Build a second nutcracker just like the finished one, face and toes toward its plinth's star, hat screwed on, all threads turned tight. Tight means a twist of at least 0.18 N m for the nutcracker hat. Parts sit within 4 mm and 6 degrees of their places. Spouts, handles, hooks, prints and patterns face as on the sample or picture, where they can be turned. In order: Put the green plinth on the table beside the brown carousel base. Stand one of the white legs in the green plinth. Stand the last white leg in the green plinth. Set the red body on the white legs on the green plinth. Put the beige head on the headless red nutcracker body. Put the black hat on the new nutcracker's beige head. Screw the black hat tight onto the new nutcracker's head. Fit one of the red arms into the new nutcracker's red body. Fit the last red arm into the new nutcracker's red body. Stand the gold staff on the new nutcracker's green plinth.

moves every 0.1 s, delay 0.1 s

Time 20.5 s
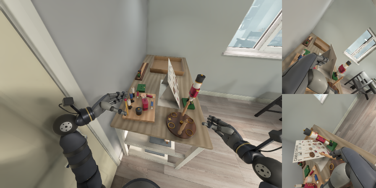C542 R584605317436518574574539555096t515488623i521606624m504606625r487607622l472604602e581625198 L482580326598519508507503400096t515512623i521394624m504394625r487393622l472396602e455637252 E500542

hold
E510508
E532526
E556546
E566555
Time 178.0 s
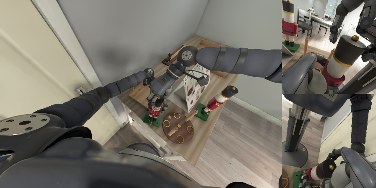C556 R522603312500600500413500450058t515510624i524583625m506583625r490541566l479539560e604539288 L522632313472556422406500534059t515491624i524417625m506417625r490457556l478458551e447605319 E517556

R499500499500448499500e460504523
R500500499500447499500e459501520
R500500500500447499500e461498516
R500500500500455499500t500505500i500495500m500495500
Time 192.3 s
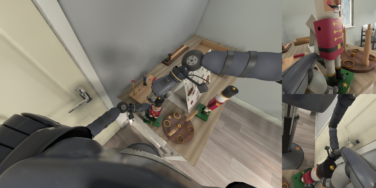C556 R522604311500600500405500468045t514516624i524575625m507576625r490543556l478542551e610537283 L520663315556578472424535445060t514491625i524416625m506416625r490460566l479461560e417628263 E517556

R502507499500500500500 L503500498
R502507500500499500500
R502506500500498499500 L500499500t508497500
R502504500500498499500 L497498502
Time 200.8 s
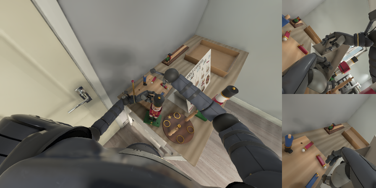C556 R544636366498600506542496591032t515523624i524570625m507571625r490540566l478539560e589601280 L525643337585489448449506414030t515476625i524431626m506431625r490460566l479461559e435632274 E517556

R513521516505517500500 L501500501490498499500
R513522515506518500500e486504503 L501500500491498499500
R513522515506517501500 L501500500492498499500
R513521515507516502500 L501500501493498499500
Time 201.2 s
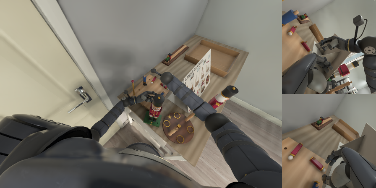C556 R550646373500599514564490576032t515523624i524570625m507571625r490540566l478539560e582603281 L525643337586480453451494413030t515476625i524431626m506431625r490460566l479461559e435632272 E517556

R513520514507515502500 L500500501494499499500
R509519511505511502500 L500500500496499499500
R506517507503506501500 L500500500497499499500
R503510503
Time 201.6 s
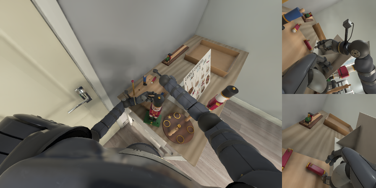C556 R555655379500598522578487562032t515523624i524570625m507571625r490540566l478539560e576605282 L526643338587475457453488413030t515476625i524431626m506431625r490460566l479461559e435632270 E517556

R500503501
R499500500500500500500
R500499500
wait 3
R500499501
hold
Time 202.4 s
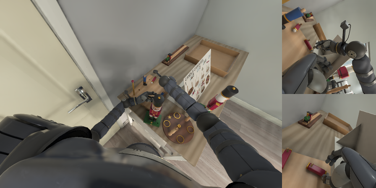C556 R555656380500598522578486561032t515523624i524570625m507571625r490540566l478539560e574606282 L526642338587474457453487413030t515476625i524431626m506431625r490460566l479461559e435633270 E517556

hold
hold
R500507501
R500514502
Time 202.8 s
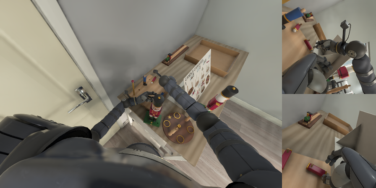C556 R555656380500598522578486561032t515523624i524570625m507571625r490540566l478539560e574605283 L526642338587474457453487413030t515476625i524431626m506431625r490460566l479461559e435633270 E517556

R500516503
R500514503
R500512502
R500510502t500504500i500496500m500496500
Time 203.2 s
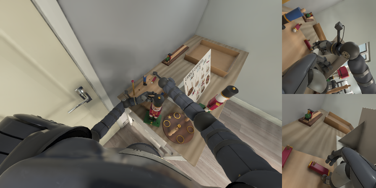C556 R555662381500598522578486561032t515523624i524570625m507571625r490540566l478539560e571606283 L526642338587474457453487413030t515476625i524431626m506431625r490460566l479461559e435633270 E517556

R500508502t500505500
R500506502i500496500m500495500
Rt500504500i500495500m500495500
Rt500504500m500495500
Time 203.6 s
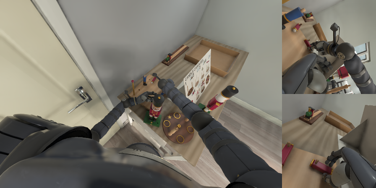C556 R555666382500598522578486561024t515528624i524567625m507567625r490540566l478539560e568606284 L526642338587474457453487413030t515476625i524431626m506431625r490460566l479461559e435633270 E517556

Rt500504500i500495500m500495500
Rt500501500i500495500m500495500
Ri500499500m500499500
Rt500508498i499498499m499498499r500500499l501500499
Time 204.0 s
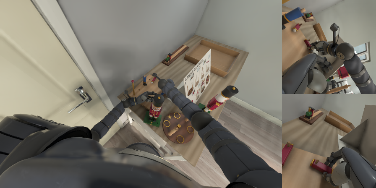C556 R555666382500597522578486561017t515530625i524562626m507562626r490540566l478539560e568606284 L526642338587474457453487413030t515476625i524431626m506431625r490460566l479461559e435633270 E517556

Rt501515495i499496498m499495497r500500497l501500497
Rt502518494i499493497m499493496
Rr500500497l501500497
Rt501516495i499491497m500492497r500500497l501500497
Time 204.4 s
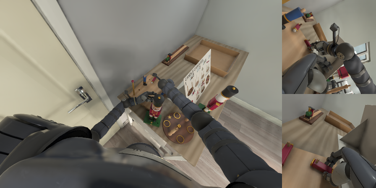C556 R556666382500598522578486561015t515532624i524562625m506562625r490540564l479539558e569606284 L526642338587474457453487413030t515476625i524431626m506431625r490460566l479461559e435633270 E517556

R499494499r500500497
R497484498500498501500r500500497l500500498
R493478496501494502500r500500497l500500498e519500495
R487479492502488504500e525502490
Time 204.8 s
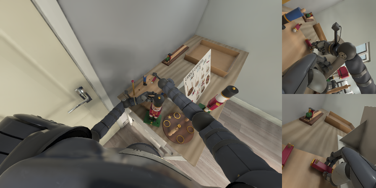C556 R555663382500598522577486562015t515532624i524562625m506562625r490540560l479539555e570606283 L526642338587474457453487413030t515476625i524431626m506431625r490460566l479461559e435633270 E517556

R482481489502485506500i498492498r500501498l500501498
R479481487502485509500
R478480486502486511500
R478479485502488513500r499501499l500501499
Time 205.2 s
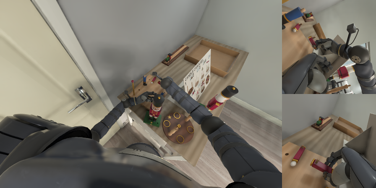C556 R547654378486596524565490575015t515532624i523562625m506562625r490541558l479540552e580608278 L525643338587474457453487413030t515476625i524431626m506431625r490460566l479461559e435633270 E517556

R479481484502491515500
R481482482502494517500
R484484481502496518500r500501499l500501499e515506483 L499499499499498502500
R487487480502498518500e515507480 L498499499497495504500
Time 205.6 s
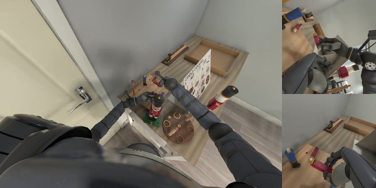C556 R537645371463590524555500584015t515532624i523562625m506561625r490541557l478541552e587610271 L526643338587474457453487413030t515476625i524431626m506431625r490460566l479461559e435633270 E517556

R491489478503499518500 L495500499494492505500e483499488
R494491476503501518500 L492501498492489507500
R498494474503502517500 L489500498490489504500
R502496472504503517500 L487500498489491499500
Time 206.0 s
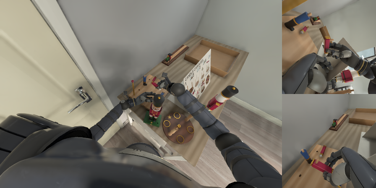C556 R532640361440575527552511585015t515532624i523562625m506561625r490542556l478542551e593614261 L524643338593479469465477409030t515476625i524431626m506431625r490460566l479461559e428632265 E517556

R507499470504504517500 L490500501490495493500
R511502468504504517500 L497500504492500488500
R515505466505505516500 L507499507494505486500
R519507465505505515500 L516497511496507486500
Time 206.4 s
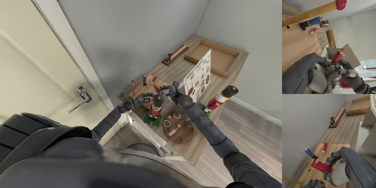C556 R533638350427559534553518583015t515532624i523562625m506561625r490542556l478542551e598620243 L520642338593470480470467411030t515476625i524431626m506431625r490460566l479461559e429632260 E517556

R518508469504504512500e513497454 L519494510497506488500
R515507476503503509500 L519492505498504493500
R510504485502502506500 L515493501
R504502494
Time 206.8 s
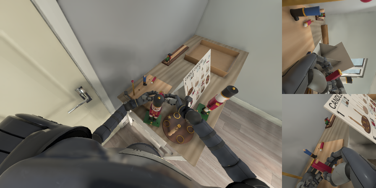C556 R540641337419541542554524581015t515532624i523562625m506561625r490542556l478542551e602620223 L526640342584452475456468416030t515476625i524431626m506431625r490460566l479461559e439634267 E517556

L500500499500500500500
L499501500
hold
hold
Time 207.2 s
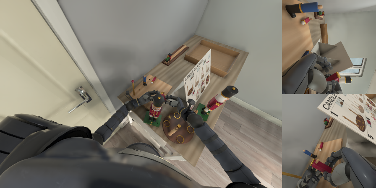C556 R542641334418537544554525580015t515532624i523562625m506561625r490542556l478542551e603619221 L529639342583451474455468416030t515476625i524431626m506431625r490460566l479461559e440634267 E517556

R500500499
R500501499
hold
hold
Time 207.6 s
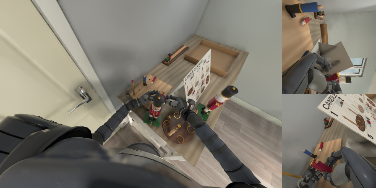C556 R542641334418537544554525580015t515532624i523562625m506561625r490542556l478542551e603619221 L529639342583451474455468416030t515476625i524431626m506431625r490460566l479461559e440634267 E517556

hold
L506497498501499500500
L511494496
L513493496501500500500
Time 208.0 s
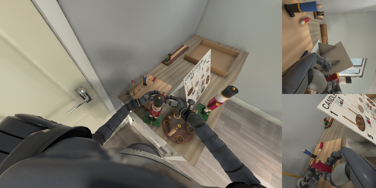C556 R542642334418538544554525580015t515532624i523562625m506561625r490542556l478542551e603619221 L530638342583451474456469416030t515476625i524431626m506431625r490460566l479461559e441634267 E517556

L511493497t500494500i500505500m500504500
L508494497t500493500i500506500m500505500
L506496498t500493500i500506500m500505500
R499500500 Lt500494500i500506500m500505500
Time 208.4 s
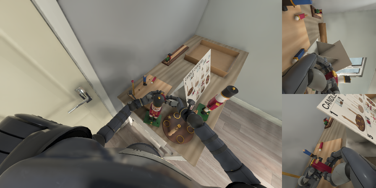C556 R542642334418537544554525580015t515532624i523562625m506562625r490542556l478542551e603619221 L535635340583451474456470416020t515470625i524436626m506435625r490460566l479461559e443634266 E517556

Rt500515495r500501500 Lt500499500m500505500
Lt500499499i500501499m500503499
Lt501489496i499505498m500503498r500500499
Lt502479493i498508497m500506497r500500497l500500498
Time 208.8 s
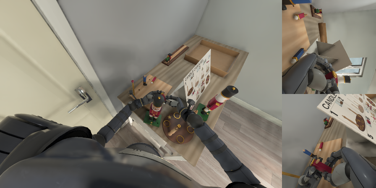C556 R542642334418537544554525580015t515532624i523561625m506562625r490543556l478542551e603619221 L535635340583451474456470416017t515470625i524438626m506438626r490460566l479461559e443634266 E517556

Lt502474490i498512496m499510495
Lt502475491r500500497l501500497
Li498513496r500500497
Rt501512497i500494498m500494498 Lm500510496r500500497l501499497
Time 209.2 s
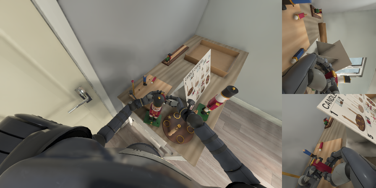C556 R542642334418537544554525580015t515532624i523561625m506562625r490543556l478542551e603620221 L535635340583451474456470416014t515468624i524439625m506438625r490460563l479461557e443634266 E517556

Rt500504499i500498499m500498499 Lr500500497
Rt500499500i500501500m500501500
Rt500498500i499502500m500502500 Lr500499497l500500498
Rt500497500i499503500m500503500
